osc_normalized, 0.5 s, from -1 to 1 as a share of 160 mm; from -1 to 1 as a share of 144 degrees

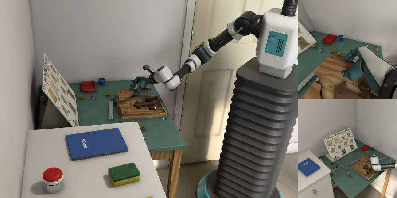R 332 -635 76, 46 -37 -81, -57 -82 5, 38, tips 15 22 124, 24 73 125, 6 76 125, -10 43 56, -22 42 51. Base. Camera 1675 403 978, -72 -50 -49, -60 80 6

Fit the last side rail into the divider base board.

[-0.003, 0.000, -0.025, -0.002, -0.001, -0.002, 0.52, 0.000, 0.000, 0.000, 0.000, 0.000, 0.000, 0.000, 0.000, 0.000, 0.000, 0.000, 0.000, 0.000, 0.000, 0.000, 0.000, 0.000, 0.000]
